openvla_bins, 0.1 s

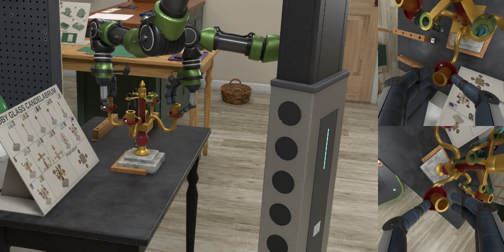R -39 -68 1845, -37 74 57, -61 -65 45, 37, tips 0 -28 145, 12 26 146, -12 26 147. L -269 -92 1891, 3 72 69, -7 69 -72, 36, tips 0 27 145, 12 -26 147, -12 -26 146. Base. Camera 1491, 3 -95 -32

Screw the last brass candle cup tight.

128 128 129 130 89 115 74 128 128 128 128 128 128 128 128 128 129 128 128 128 88 115 74 128 128 128 128 128 128 128 128 128 128 128 128
